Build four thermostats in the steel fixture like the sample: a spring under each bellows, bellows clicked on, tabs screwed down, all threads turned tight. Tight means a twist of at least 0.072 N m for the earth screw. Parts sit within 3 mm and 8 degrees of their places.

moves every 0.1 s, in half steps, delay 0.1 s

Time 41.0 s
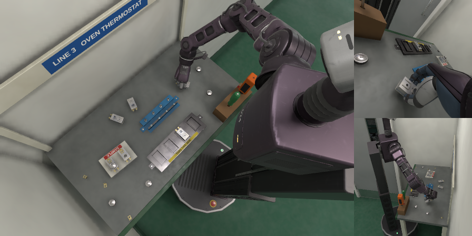C572 R525739370500600501472501404025t513520604i520557605m505557605r492533552l483533547e570643389

R526478391498532501500i498489497r500500498l500500498e510474513
R516486422498522501500
R509492449498514501500
R506494457500512500500r500501498l500501499
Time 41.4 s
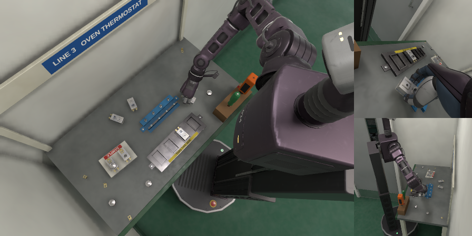C572 R530734349500600501453501412025t513520604i520557605m505557605r492533550l482533544e573638392

R508494456497512499500
R509492454497512499500
R512494450500512500500e540528486
R515498433500518500500e558546473
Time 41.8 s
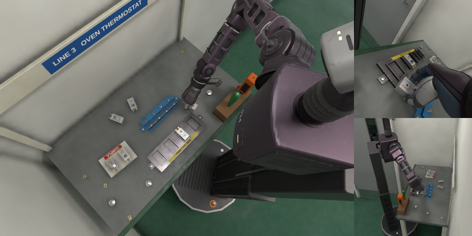C572 R532733341500600499446499416025t513520604i519557605m505557605r492534548l482534543e573639391

R517502419500524500500r499501499l500501499e570562456
R518510430501524502500e565558451
R513518452503518501500e546546456
R505522473
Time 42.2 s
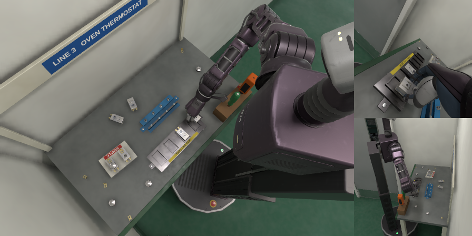C572 R535733327500600499435499424025t513520604i519557605m505557605r491535547l482535543e585649384

R500520487500504500500
R498514496
R499508498
R499504498
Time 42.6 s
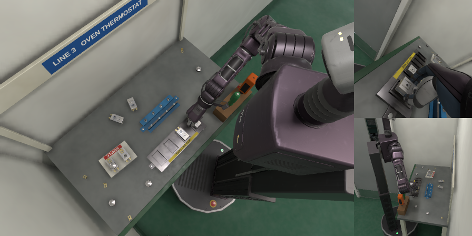C572 R536737324500600499431499428025t513520604i519557605m505557605r491535547l482535543e588654379

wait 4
R499500498
hold
hold
R497502499
hold
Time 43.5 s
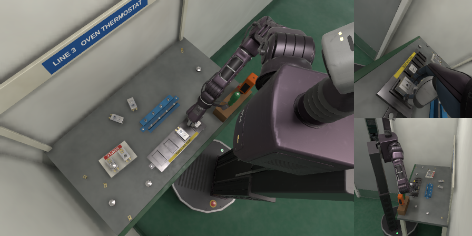C572 R536738324500600499431499427025t513520604i519557605m505557605r491535547l482535543e588654379

hold
hold
R499504498501498497500
R499512498t501522494m500490497r500501500
R499516498
